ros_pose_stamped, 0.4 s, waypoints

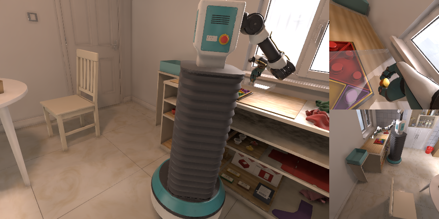R 463 -471 921, 0 0 -100, 100 -9 0, 18, tips 15 33 124, 24 65 125, 6 67 125, -10 42 56, -22 42 51. Base. Camera -1011 168 1215, 92 5 -40, 9 -99 7
pose: {position: {x: 0.4633, y: -0.4706, z: 0.9208}, orientation: {x: 0.739, y: 0.673, z: 0.001, w: 0.002}}
gripper: {position: 0.0178}
thumb: {thumb_x: 0.0154, thumb_y: 0.0331, thumb_z: 0.1238}
index: {index_x: 0.0239, index_y: 0.0647, index_z: 0.1255}
middle: {middle_x: 0.0063, middle_y: 0.0673, middle_z: 0.1254}
ring: {ring_x: -0.0104, ring_y: 0.0424, ring_z: 0.0561}
little: {little_x: -0.0220, little_y: 0.0416, little_z: 0.0506}
base: {forward: 0.0000, left: 0.0000, turn_left: 0.000}

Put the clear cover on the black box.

pose: {position: {x: 0.4398, y: -0.3089, z: 0.9205}, orientation: {x: 0.739, y: 0.673, z: 0.001, w: -0.002}}
gripper: {position: 0.0033}
thumb: {thumb_x: 0.0160, thumb_y: 0.0407, thumb_z: 0.1218}
index: {index_x: 0.0237, index_y: 0.0613, index_z: 0.1248}
middle: {middle_x: 0.0062, middle_y: 0.0631, middle_z: 0.1238}
ring: {ring_x: -0.0106, ring_y: 0.0426, ring_z: 0.0559}
little: {little_x: -0.0216, little_y: 0.0416, little_z: 0.0505}
